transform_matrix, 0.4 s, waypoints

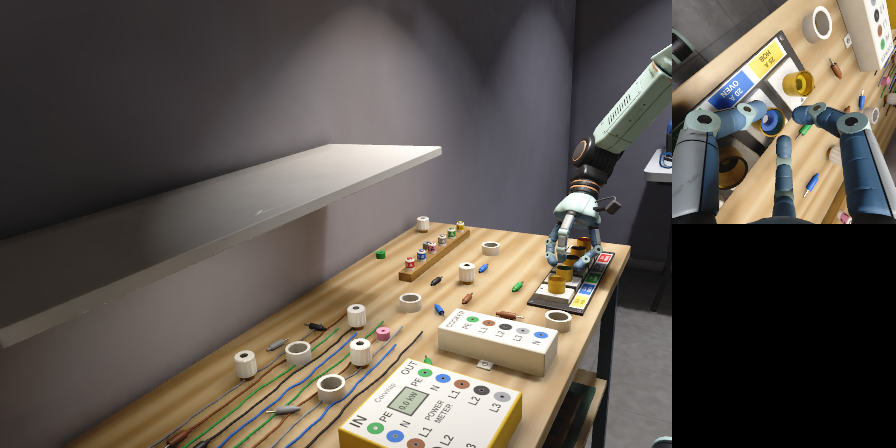R 346 52 68, 7 64 -76, 90 28 32, 34, tips 0 -28 146, 16 9 143, -25 14 147. Base. Camera 114 1143 514, 58 -76 -30, -81 -58 -9
matrix: -0.424 0.903 0.070 0.346 0.712 0.285 0.642 0.052 0.560 0.322 -0.764 0.068; gripper: 0.034; thumb: 0.000 -0.028 0.146; index: 0.016 0.009 0.143; middle: -0.025 0.014 0.147
base: 0.000 0.000 0.000

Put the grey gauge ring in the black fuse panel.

matrix: -0.361 0.930 0.064 0.370 0.751 0.250 0.611 0.045 0.552 0.268 -0.789 0.087; gripper: 0.041; thumb: 0.000 -0.029 0.146; index: 0.024 0.014 0.146; middle: -0.025 0.014 0.146
